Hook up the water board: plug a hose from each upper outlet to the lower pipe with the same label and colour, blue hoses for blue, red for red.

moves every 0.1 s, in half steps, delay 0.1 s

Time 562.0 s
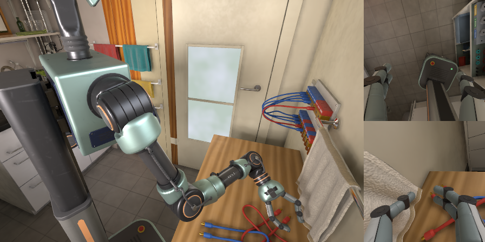C531 R595655343545554429416553487036t500473645i512526647m488526647e503618340 L430680473500600500581500441126t500575645i512426647m488426647e366620425

R524512544558532500500
R521514536559534502500
R517516525558536503500
R515514517555540507500
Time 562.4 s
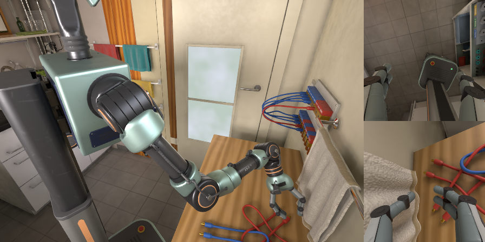C531 R600659353531580448419551530036t500473645i512526647m488526647e514612342 L430680473500600500581500441126t500575645i512426647m488426647e366620425

R510510513553542508500
R508508509551542512500
R506508506549542513500
R505510504545542513500
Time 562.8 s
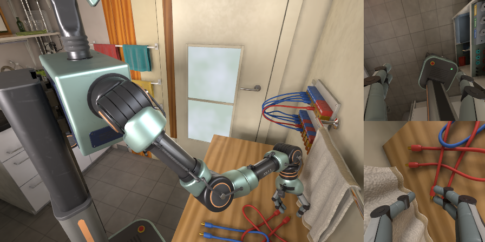C531 R602662357515595474432529567036t500473645i512526647m488526647e522606337 L430680473500600500581500441126t500575645i512426647m488426647e366620425

R504516502537536511500
R501528502527526507500
R500534500516516504500
R497524499508508502500
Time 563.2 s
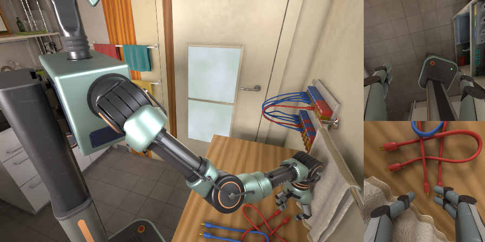C531 R603667358504600500452502588036t500473645i512526647m488526647e526601333 L430680473500600500581500441126t500575645i512426647m488426647e366620425

hold
hold
hold
R497498499
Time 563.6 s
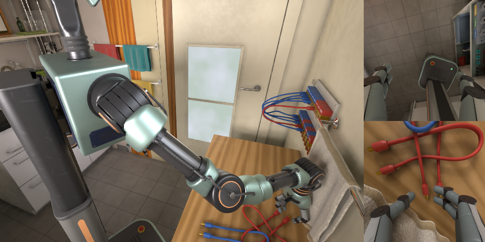C531 R603669358503600502454500589036t500473645i512526647m488526647e526601333 L430680473500600500581500441126t500575645i512426647m488426647e366620425

hold
R497498499
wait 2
R498514501501494497500t500502500i500498500m500498500
R500532504502488496500t500510497i500492498m500492498
R499544505502486496500t500503499i500497499m500497499
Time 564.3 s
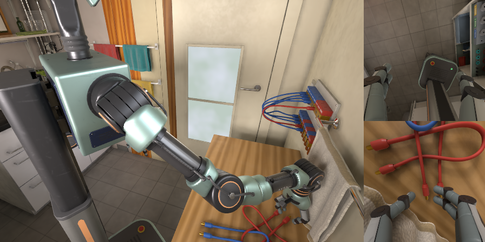C531 R603672358504600502452500587034t500474645i512525646m488525647e526601333 L430680473500600500581500441126t500575645i512426647m488426647e366620425

R501542506502490496500t500511497i500491498m500491498
R499536503501494497500t500497502i500502501m500502501
R498524501i500502501
hold
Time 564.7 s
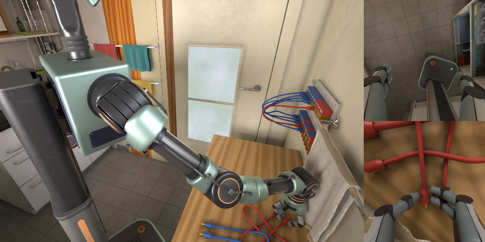C531 R604681359505600504446500584025t500479645i512521646m488521646e526601338 L430680473500600500581500441126t500575645i512426647m488426647e366620425

R497502499
Ri500503501
R497502499t500497500
Rt500503500i500499501m500497500
R497502499502500496500i500497501m500496500
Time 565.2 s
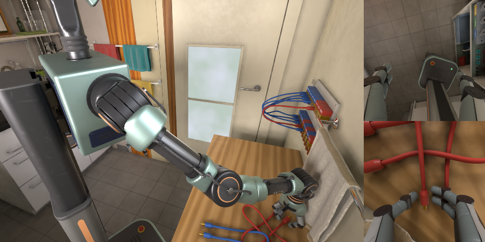C531 R604681359506600504446500584028t500477645i512521646m488522646e526601338 L430680473500600500581500441126t500575645i512426647m488426647e366620425

R497502499503500493500m500496500
Rt500504500i500497501m500496500
Rt500504500i500496500m500496500
Rt500504500m500496500
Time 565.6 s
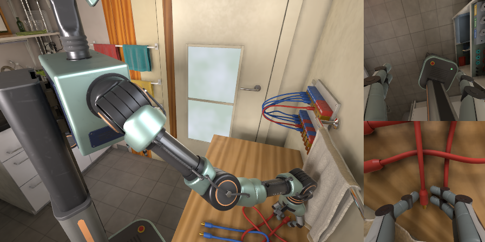C531 R604681359508600505446500584020t500481645i512519646m488518646e525602336 L430680473500600500581500441126t500575645i512426647m488426647e366620425

Rt500504500i500496500m500496500
Rt500499500m500501500
Ri500496501m500501500
hold
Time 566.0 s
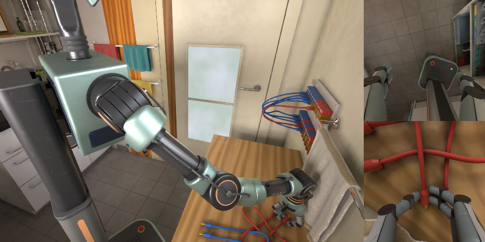C531 R604681360508600505446500584017t500483645i512517646m488516647e525602336 L430680473500600500581500441126t500575645i512426647m488426647e366620425

Rt500501500i500501500m500499500
Rt500514494i500491496m500489496
Rt500527487i500481492m500479491
Rt500533479i500474487m500472485
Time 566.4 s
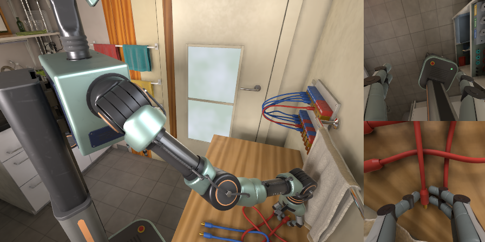C531 R604681359508600505446500584012t500486644i512514645m488515646e525602336 L430680473500600500581500441126t500575645i512426647m488426647e366620425

Rt500531481i500476489m500472486
Rt500531480
Rt500530481
hold
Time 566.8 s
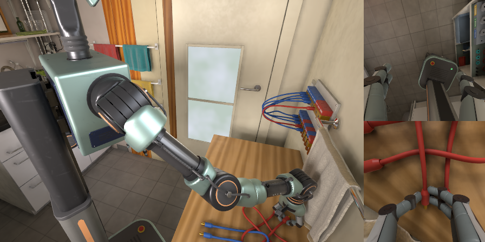C531 R604681359508600505446500584010t500488643i512514645m488515646e525603336 L430680473500600500581500441126t500575645i512426647m488426647e366620425

R497494499
R496488498
R493472497502500499500t500528483i500477490m500474488
R488458495t500523487i500482492m500479490
R486450488502502499500t500521489i500483493m500480492
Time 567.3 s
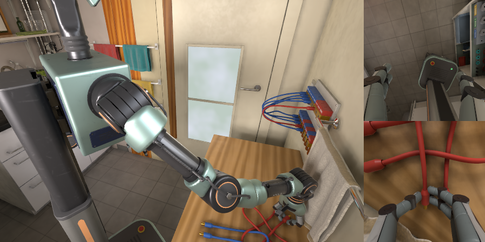C531 R603678359509599506446500584010t500487643i512514645m488515646e523603332 L430680473500600500581500441126t500575645i512426647m488426647e366620425

R484446484502504499500
R481442483t500523488i500482492m500479491
R476440487t500526485i500479490m500476489
R471434490t500529482i500476488m500473487
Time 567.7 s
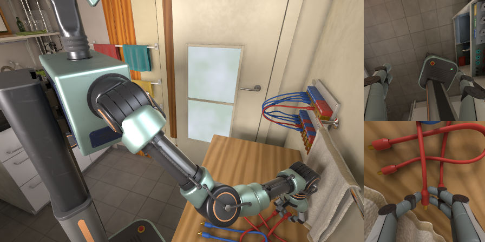C531 R600667356509599506447500585010t500487644i512514645m488515646e521602321 L430680473500600500581500441126t500575645i512426647m488426647e366620425

R464428491500498500500t500531480i500475487m500472486
R461422493498494501500t500531481
R462416495497492502500i500475488
R469414495497494502500
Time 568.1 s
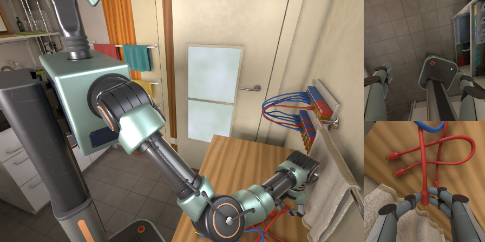C531 R594654354510599506446500584010t500488643i512514645m488515646e519598311 L430680473500600500581500441126t500575645i512426647m488426647e366620425

R474410495497496502500
R476410495497496502500
R477408497498494501500
R478406499498494501500
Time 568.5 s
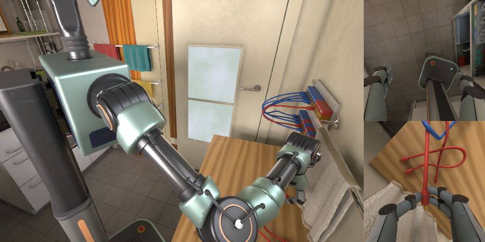C531 R588634353509600503442502582010t500488643i512514646m488515646e523584300 L430680473500600500581500441126t500575645i512426647m488426647e366620425

R482406501498494501500
R485406502
R489408502499496503500
R491412501
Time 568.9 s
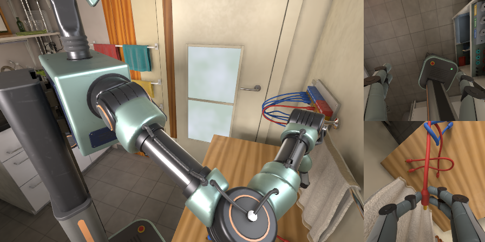C531 R586618354509600503440503580010t500488643i512514646m488515646e525575297 L430680473500600500581500441126t500575645i512426647m488426647e366620425

R492426498
R491440496
R492452495
R495472499
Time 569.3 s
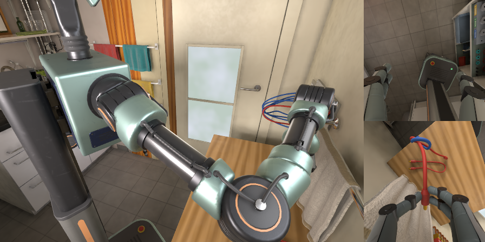C531 R584602353508600503439503579010t500488643i512514646m488515646e528568297 L430680473500600500581500441126t500575645i512426647m488426647e366620425

hold
hold
hold
hold
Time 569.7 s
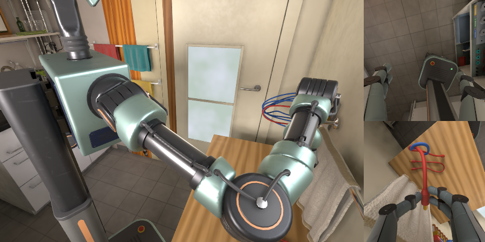C531 R584600353508600503439502579010t500488643i512514646m488515646e529568297 L430680473500600500581500441126t500575645i512426647m488426647e366620425

R495496499497500499500
hold
hold
hold
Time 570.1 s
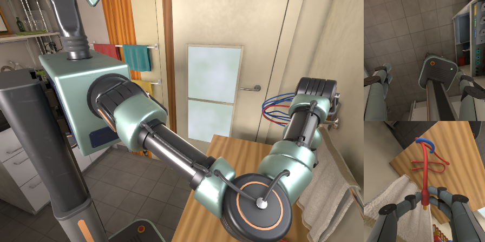C531 R584599353508600502439504579010t500488643i512514646m488515646e529569298 L430680473500600500581500441126t500575645i512426647m488426647e366620425

hold
hold
hold
hold
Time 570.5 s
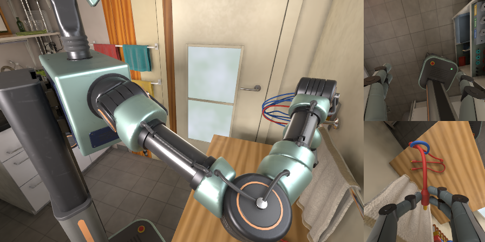C531 R584599353508600502439503579010t500488643i512514646m488515646e529569298 L430680473500600500581500441126t500575645i512426647m488426647e366620425

hold
hold
hold
hold
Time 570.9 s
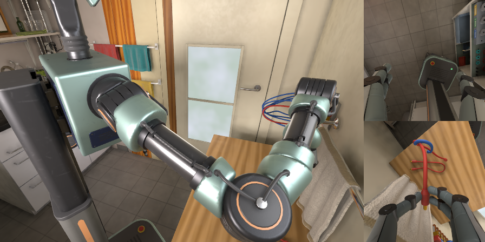C531 R584599353508600502439503579010t500488643i512514646m488515646e529569298 L430680473500600500581500441126t500575645i512426647m488426647e366620425

hold
hold
hold
hold
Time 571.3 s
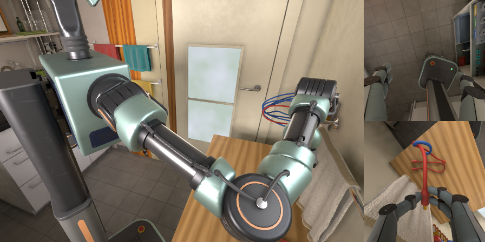C531 R584599353508600502439503579010t500488643i512514646m488515646e529569298 L430680473500600500581500441126t500575645i512426647m488426647e366620425

hold
hold
hold
hold
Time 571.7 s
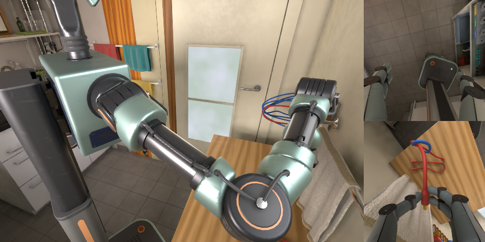C531 R584599353508600502439503579010t500488643i512514646m488515646e529569298 L430680473500600500581500441126t500575645i512426647m488426647e366620425

hold
hold
hold
hold
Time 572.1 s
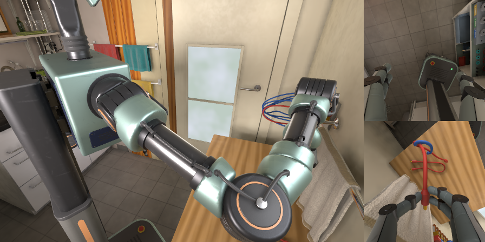C531 R584599353508600502439503579010t500488643i512514646m488515646e529569298 L430680473500600500581500441126t500575645i512426647m488426647e366620425

hold
hold
hold
hold
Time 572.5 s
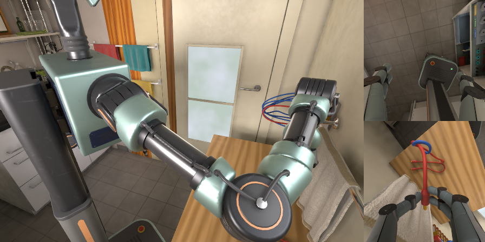C531 R584599353508600502439503579010t500488643i512514646m488515646e529569298 L430680473500600500581500441126t500575645i512426647m488426647e366620425

hold
hold
hold
hold
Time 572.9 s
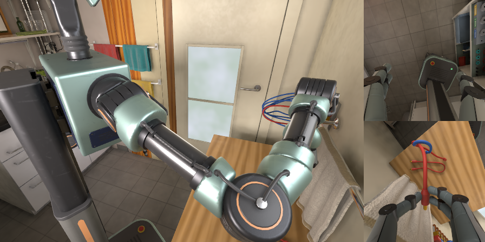C531 R584599353508600502439503579010t500488643i512514646m488515646e529569298 L430680473500600500581500441126t500575645i512426647m488426647e366620425

hold
hold
hold
hold
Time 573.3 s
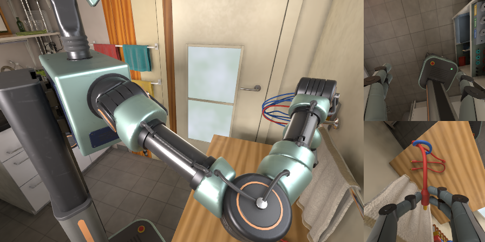C531 R584599353508600502439503579010t500488643i512514646m488515646e529569298 L430680473500600500581500441126t500575645i512426647m488426647e366620425

hold
hold
hold
hold
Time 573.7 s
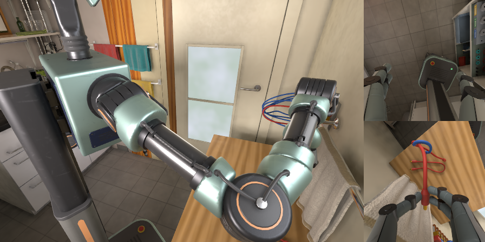C531 R584599353508600502439503579010t500488643i512514646m488515646e529569298 L430680473500600500581500441126t500575645i512426647m488426647e366620425

hold
hold
hold
hold
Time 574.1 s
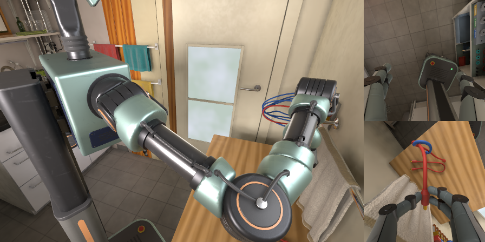C531 R584599353508600502439503579010t500488643i512514646m488515646e529569298 L430680473500600500581500441126t500575645i512426647m488426647e366620425

hold
R501488509503494498500
R507476519508490493500
R509468534512486488500
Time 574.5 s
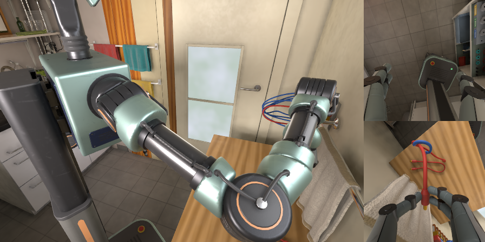C531 R585599354509600503438503578010t500488643i512514646m488515646e529569298 L430680473500600500581500441126t500575645i512426647m488426647e366620425

R509464546515482486500
R508466556517480485500
R505468562519482484500
R500476563518484487500
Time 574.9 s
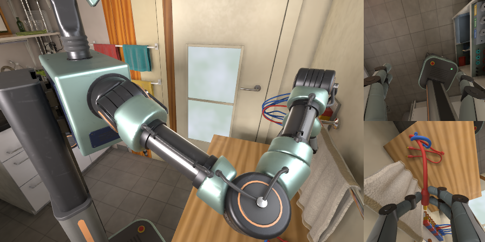C531 R587593363517598515429502570010t500488643i512514646m488515646e531571301 L430680473500600500581500441126t500575645i512426647m488426647e366620425

R495480566516484488500
R493484567517486490500
R490486569517486490500
R489490567516488488500
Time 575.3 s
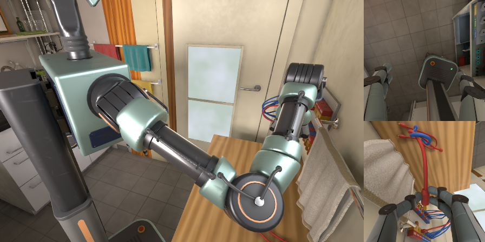C531 R588589377523593529421500562010t500488643i512514646m488515646e532577308 L430680473500600500581500441126t500575645i512426647m488426647e366620425

R487492568516486488500
R486496566514486489500
R483498566515488491500
R480502568514488492500
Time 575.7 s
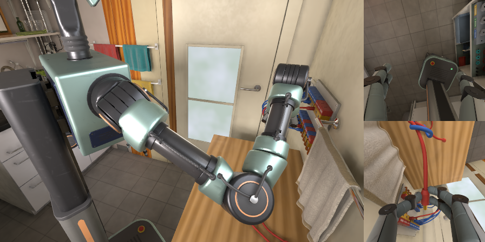C531 R586588393527586543415500553010t500488643i512514646m488515646e532586318 L430680473500600500581500441126t500575645i512426647m488426647e366620425

R479506566514488492500
R480514565514488492500
R483524561513490495500
R485534558511490496500
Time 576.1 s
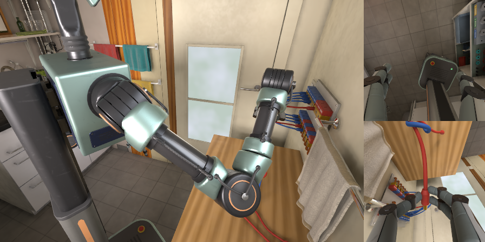C531 R583590407528580553411500546010t500488643i512514646m488515646e530595328 L430680473500600500581500441126t500575645i512426647m488426647e366620425

R487542552507490496500
R489548548505492497500
R492552542505492497500
R496556540506494499500
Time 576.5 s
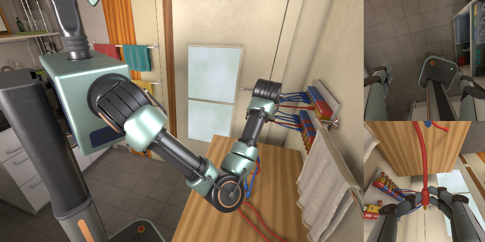C531 R581599418526576559409500540010t500488643i512514646m488515646e523604336 L430680473500600500581500441126t500575645i512426647m488426647e366620425

R497558539506494499500t500526485i500478490m500476489
R502554538508496498500t500521489i500482492m500480491
R505554539510496494500
R508554542513498495500
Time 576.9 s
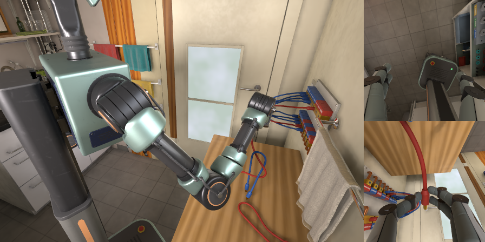C531 R581611427525573564407499536010t500488643i512514646m488515646e517610342 L430680473500600500581500441126t500575645i512426647m488426647e366620425

R513550541515498494500
R516550542519500493500
R518550543521500492500t500525486i500480490m500477489
R520548542521500492500t500528484i500477489m500474488
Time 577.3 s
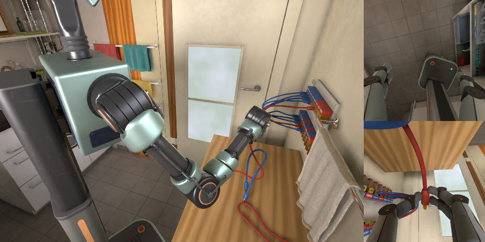C531 R584621435527565571406500535010t500487644i512514646m488515646e512613345 L430680473500600500581500441126t500575645i512426647m488426647e366620425

R520544542523500491500t500531481i500475487m500472486
R520540542523500491500
R518534538523502491500
R517526532521502492500
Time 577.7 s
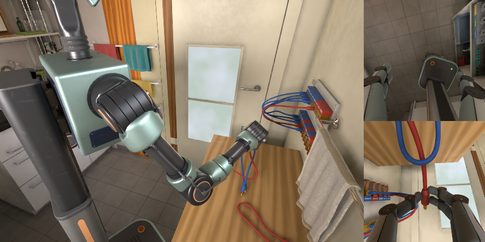C531 R589631444530552580406500535010t500488643i512514646m488515646e509615350 L430680473500600500581500441126t500575645i512426647m488426647e366620425

R513520525516502493500t500529482i500476488m500473487
R510512520513500495500t500524487i500481491m500478490
R506508515510500497500t500522489i500482492m500480491
R504504507
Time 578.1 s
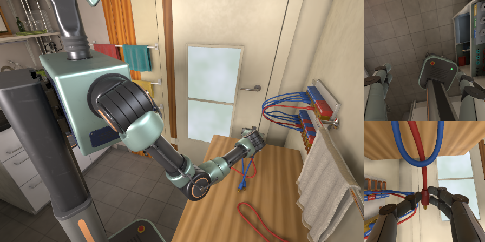C531 R592636450533539586406500535010t500488644i512514646m488515646e508615355 L430680473500600500581500441126t500575645i512426647m488426647e366620425

R499500503502500499500
hold
hold
hold
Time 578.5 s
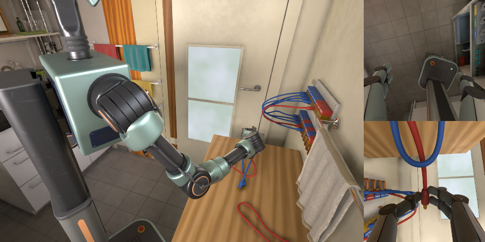C531 R593636451533538587406500535010t500487644i512514646m488515646e508615355 L430680473500600500581500441126t500575645i512426647m488426647e366620425

hold
hold
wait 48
R497484499505500497500
R498470501510500497500
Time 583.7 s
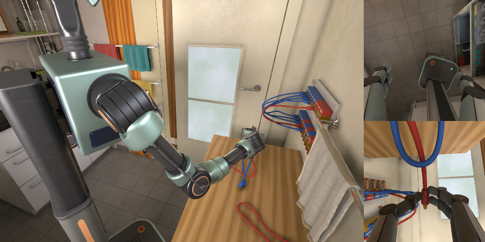C531 R593636451533538587406500535010t500487644i512514646m488515646e508615355 L430680473500600500581500441126t500575645i512426647m488426647e366620425

R498454501513500495500
R500444500516500495500
R499438498518500494500
R497434499515500494500
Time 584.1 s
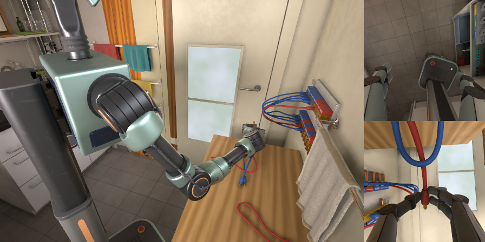C531 R593628451534529589406500535010t500487644i512514646m488515646e508616353 L430680473500600500581500441126t500575645i512426647m488426647e366620425

R496434498513500495500t500526485i500480490m500477489
R496434498511500496500t500529483i500477489m500474488
R495434496510500497500t500531480i500474487m500472486
R495434496508500498500
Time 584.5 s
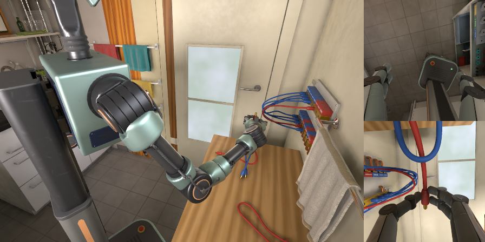C531 R593613451535519592407500536010t500488644i512514646m488515646e509615351 L430680473500600500581500441126t500575645i512426647m488426647e366620425

R495434496
R494434494
R493432492502500499500
R493432492
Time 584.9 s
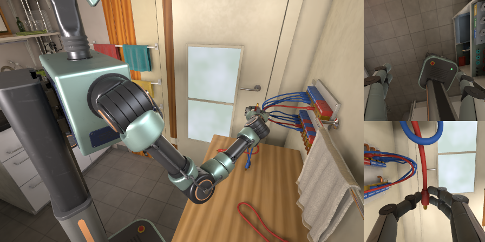C531 R592602450535516592407500536010t500488644i512514646m488515646e511614350 L430680473500600500581500441126t500575645i512426647m488426647e366620425

R493432492
R494434490
R494434490
R492434491498502501500
